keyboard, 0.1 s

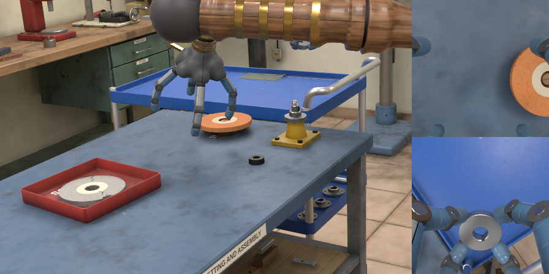R 252 381 2027, -25 92 29, 85 36 -39, 52, tips 0 -36 178, 36 0 178, 0 36 178, -36 0 178. L -70 481 1708, -22 93 28, -5 -30 95, 170, tips 0 95 179, 95 0 179, 0 -94 179, -94 0 179. Camera 585, -2 31 95, 100 8 0

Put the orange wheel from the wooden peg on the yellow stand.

R> x15 L> d14 f1 w17 k1 l2
